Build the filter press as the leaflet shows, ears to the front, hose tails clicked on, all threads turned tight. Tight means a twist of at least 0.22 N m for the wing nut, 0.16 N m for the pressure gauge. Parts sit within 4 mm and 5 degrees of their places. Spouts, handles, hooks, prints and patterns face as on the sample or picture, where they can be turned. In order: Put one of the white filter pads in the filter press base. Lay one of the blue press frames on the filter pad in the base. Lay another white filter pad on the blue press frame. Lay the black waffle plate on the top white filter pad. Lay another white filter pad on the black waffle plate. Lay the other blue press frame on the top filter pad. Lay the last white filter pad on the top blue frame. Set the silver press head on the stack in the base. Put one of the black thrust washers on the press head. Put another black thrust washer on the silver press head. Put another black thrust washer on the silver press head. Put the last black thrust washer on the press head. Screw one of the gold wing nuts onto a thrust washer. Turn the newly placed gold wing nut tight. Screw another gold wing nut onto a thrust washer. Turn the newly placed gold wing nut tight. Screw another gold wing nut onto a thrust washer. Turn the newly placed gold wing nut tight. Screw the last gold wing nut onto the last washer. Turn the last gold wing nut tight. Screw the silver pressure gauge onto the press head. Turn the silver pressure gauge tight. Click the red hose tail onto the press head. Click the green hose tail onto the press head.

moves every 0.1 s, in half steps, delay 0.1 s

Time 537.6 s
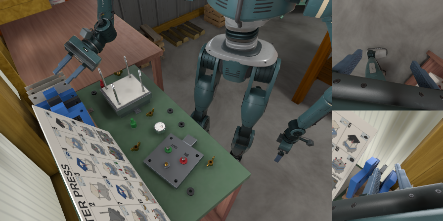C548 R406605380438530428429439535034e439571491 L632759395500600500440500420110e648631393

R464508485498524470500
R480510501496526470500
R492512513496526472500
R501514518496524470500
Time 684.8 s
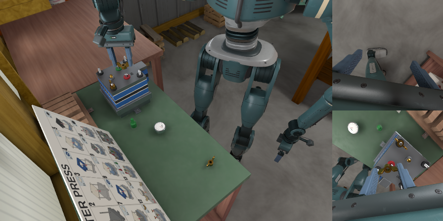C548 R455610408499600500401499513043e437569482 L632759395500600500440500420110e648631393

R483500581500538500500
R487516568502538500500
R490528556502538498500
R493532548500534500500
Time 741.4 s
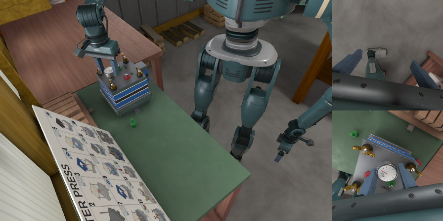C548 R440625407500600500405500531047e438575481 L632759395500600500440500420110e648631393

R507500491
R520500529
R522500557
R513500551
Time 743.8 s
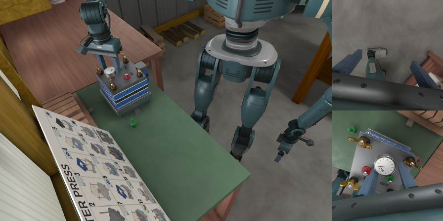C548 R440625409500600500405500531047e438574482 L632759395500600500440500420110e648631393

R503500481
R520500525
R522500557
R513500551
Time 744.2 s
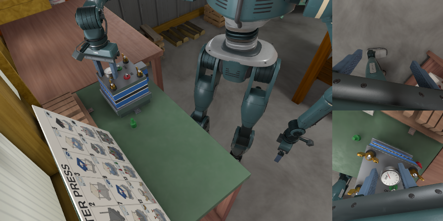C548 R441625408499600500405499531047e438573485 L632759395500600500440500420110e648631393

R497500521
R482500472
R477500441
R486500447
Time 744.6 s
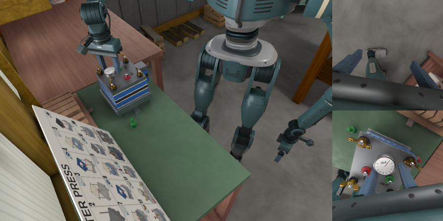C548 R440625409500600500405500531047e438575482 L632759395500600500440500420110e648631393

R503500481
R520500529
R523500559
R513500551
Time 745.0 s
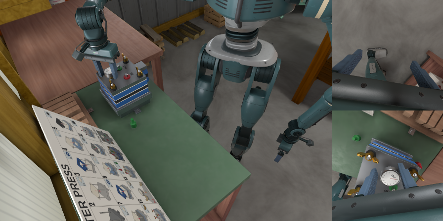C548 R441625408499600500405499531047e438574485 L632759395500600500440500420110e648631393

R497500519
R482500472
R477502441
R487500449
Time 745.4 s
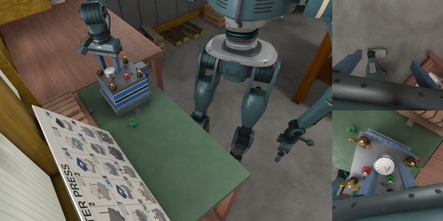C548 R440625409500600500405500531047e438575482 L632759395500600500440500420110e648631393

R503500481
R520500527
R523500559
R513500551
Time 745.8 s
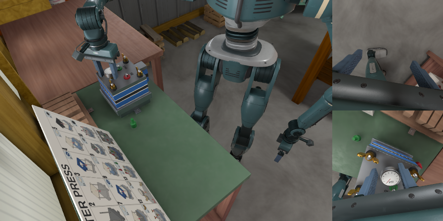C548 R441626408499600500405499531047e438574485 L632759395500600500440500420110e648631393

R497500519
R482500472
R478500443
R487500449
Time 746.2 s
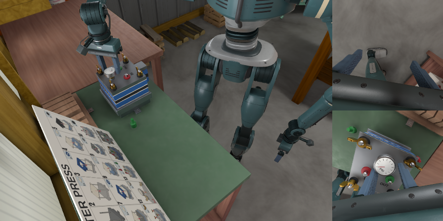C548 R440626409500600500405500531047e438575482 L632759395500600500440500420110e648631393

R503500479
R520500527
R523500559
R513500551
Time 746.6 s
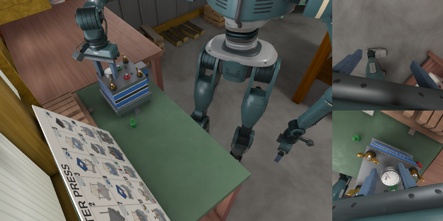C548 R441626408499600500405499531047e438574485 L632759395500600501440500420110e648631393

R497500519
R482502472e496506470
R478502443e492516443
R487500449
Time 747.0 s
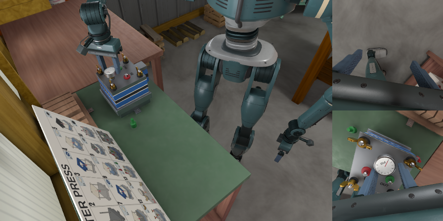C548 R440626409500600500405500531047e438575482 L632759395500600500440500420110e648631393

R503500477
R516500512
R514500530
R508500525
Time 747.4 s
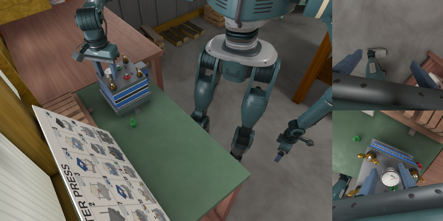C548 R440626406499600500405499531047e438575482 L632759395500600500440500420110e648631393

R502500512
hold
hold
R498500500500472500504
